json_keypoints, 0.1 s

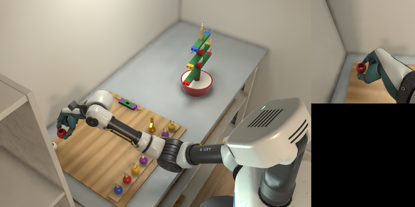R 707 -339 143, 37 47 -80, 79 -62 0, 18, tips 15 23 124, 14 69 125, 7 43 65, -9 41 58, -21 41 53. Base. Camera 230 382 1074, 11 -70 -70, -99 -16 0
{"arm": {"points": [663.2, -395.4, 239.9, 692.7, -327.7, 143.4, 722.3, -351.0, 143.5], "thumb": [15.2, 23.5, 124.1], "index": [14.5, 68.9, 125.2], "middle": [6.8, 43.3, 64.9], "ring": [-9.4, 40.7, 57.8], "little": [-21.3, 40.5, 52.7]}, "base": [0.0, 0.0, 0.000]}

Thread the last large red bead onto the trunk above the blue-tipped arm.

{"arm": {"points": [652.1, -409.1, 296.1, 686.1, -345.8, 199.3, 704.4, -359.7, 199.3], "thumb": [16.2, 40.2, 120.1], "index": [17.0, 52.4, 121.1], "middle": [6.9, 44.3, 62.9], "ring": [-10.4, 41.7, 56.8], "little": [-21.3, 41.5, 50.7]}, "base": [-0.1, -0.2, 0.000]}
